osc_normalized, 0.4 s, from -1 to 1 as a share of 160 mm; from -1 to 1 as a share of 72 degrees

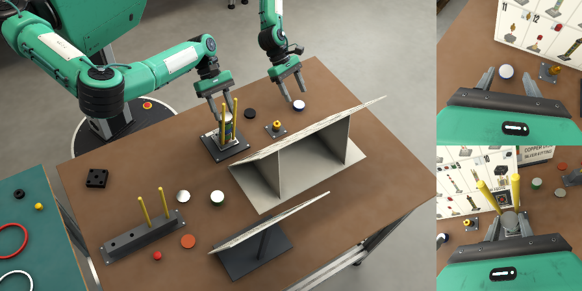R 591 29 148, 66 -24 -72, -33 -94 0, 40. L 675 317 58, 69 -13 -71, -17 -99 1, 64. Camera 1061 -548 1080, -36 42 -83, 76 65 0

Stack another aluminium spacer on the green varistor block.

[0.010, -0.001, -0.033, 0.000, 0.000, 0.000, -0.02, 0.000, 0.000, 0.000, 0.000, 0.000, 0.000, -0.16]
